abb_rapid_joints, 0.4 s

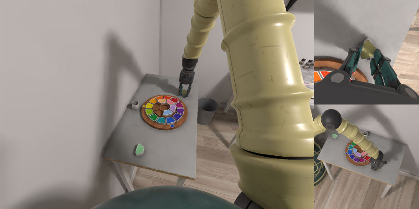R joints 134 7 -15 99 10 -35 15, 748 -410 31, 0 0 -100, -61 -79 0, 33. Torso joints 537. Base. Camera 128 -25 609, 68 -22 -70, -30 -95 0
MoveAbsJ [133.7,7.0,-14.5,99.1,9.7,-34.8,14.7], vmax, fine, tool0;
g_MoveTo 33.0;
Set_torso [537.2];
Set_base [0.0,0.0,0.0];

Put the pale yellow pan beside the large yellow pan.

MoveAbsJ [136.8,5.9,-14.8,100.1,9.5,-37.0,14.9], vmax, fine, tool0;
g_MoveTo 25.0;
